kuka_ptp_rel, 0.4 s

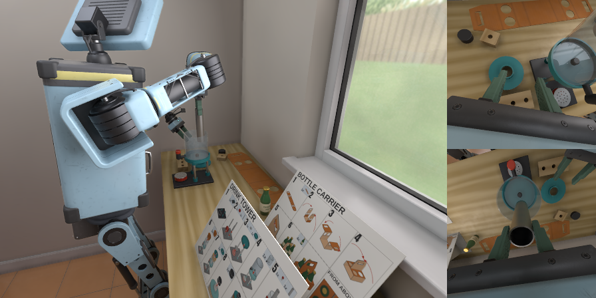R joints 114 -10 -95 70 -72 89 -86, 399 130 368, 1 0 -100, 26 96 0, 38. L joints 5 34 6 126 -125 84 -20, 395 292 184, 49 -42 -77, -64 -77 1, 51. Torso joints 520. Base. Camera -50 -870 641, 46 79 -40, 86 -51 -1

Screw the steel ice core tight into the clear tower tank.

R: PTP_REL {A1 -0.68, A2 0.16, A3 -0.50, A4 0.26, A5 -0.49, A6 -0.63, A7 -0.02}
R: GRIP(27.8)
L: PTP_REL {A1 0.04, A2 -0.01, A3 -0.06, A4 -0.01, A5 -0.05, A6 0.02, A7 0.04}
